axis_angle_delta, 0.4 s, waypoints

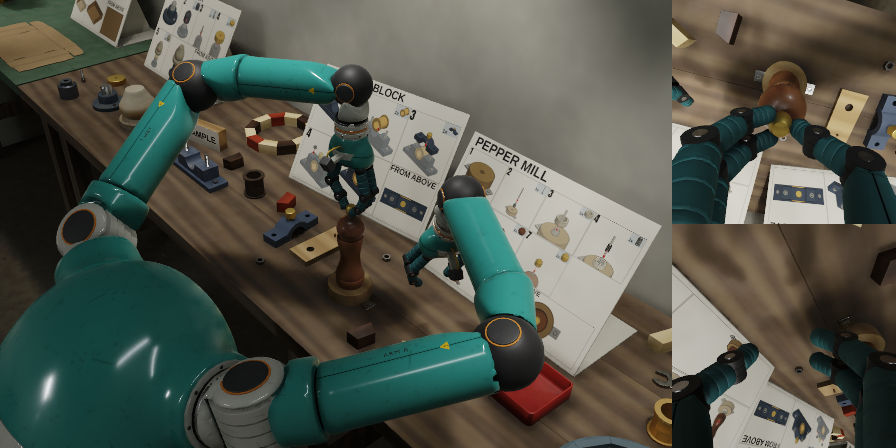R 560 -110 118, 16 32 -93, -88 47 0, 44, tips 0 -31 146, 12 30 147, -12 30 147. L 500 54 213, -2 -2 -100, -19 98 -2, 10, tips 0 13 145, 12 -15 146, -12 -12 146. Base. Camera -212 -753 930, 52 63 -58, 76 -65 -1

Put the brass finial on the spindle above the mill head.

right gripper: 4.4; thumb: 0.0 0.0 0.0; index: 0.0 0.0 0.0; middle: 0.0 0.0 0.0
left position: 0.0 0.0 -0.9; rotation: 1.00 0.01 0.09 0.1; gripper: 0.0; thumb: 0.0 -0.8 -0.3; index: 0.0 0.8 -0.3; middle: 0.0 0.6 -0.2
base: 0.0 0.0 0.0
